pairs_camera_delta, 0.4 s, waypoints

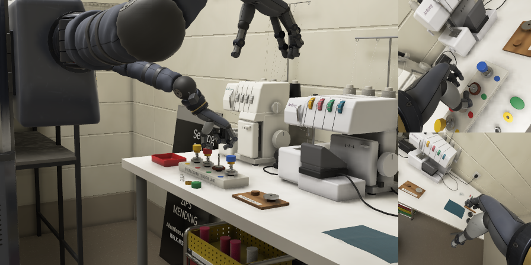R 124 -158 1025, -1 99 15, 91 -6 42, 96, tips 15 -12 123, 21 106 124, 4 106 125, -13 107 122, -28 104 102. L 59 56 1635, -1 99 14, -100 0 -10, 18, tips 17 -24 106, 17 -70 108, 6 -43 74, -10 -40 66, -21 -39 60. Base. Camera 1134, 1 -99 -15

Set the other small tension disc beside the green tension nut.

R: position x=+0 y=+0 z=+1 | L: position x=+3 y=+6 z=+1 rotation rx=+0.1 ry=-0.1 rz=-0.2 grip=+1 thumb thumb_x=+0 thumb_y=+1 thumb_z=+1 index index_x=+0 index_y=+0 index_z=+0 middle middle_x=+0 middle_y=+0 middle_z=+0 ring ring_x=+0 ring_y=+0 ring_z=-1 little little_x=+0 little_y=+0 little_z=-1 | base forward=+0 left=+0 turn_left=+0.0
